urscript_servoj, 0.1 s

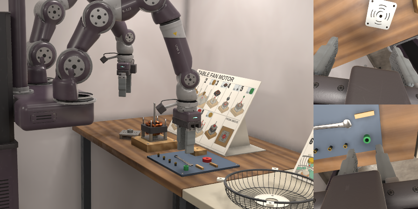R joints 21 27 29 105 0 20 -21, 383 -314 74, 0 0 -100, 0 -100 0, 35. L joints 4 16 23 105 0 37 -41, 420 210 174, 0 0 -100, -60 -80 0, 94. Torso joints 722. Base. Camera -441 -1586 493, 48 86 -18, 87 -49 2
servoj([0.3708, 0.4677, 0.4979, 1.8310, 0.0019, 0.3471, -0.3742]) # right
rq_move(161) # right
servoj([0.0644, 0.2747, 0.3940, 1.8290, 0.0083, 0.6411, -0.7182]) # left
rq_move(1) # left
set_torso([0.722])
set_base([0.000, 0.000, 0.0000])

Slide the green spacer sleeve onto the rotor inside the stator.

servoj([0.3855, 0.5420, 0.5279, 1.7877, -0.0173, 0.2771, -0.3701]) # right
servoj([0.0644, 0.2743, 0.3941, 1.8296, 0.0074, 0.6414, -0.7174]) # left
set_base([0.000, 0.000, 0.0002])
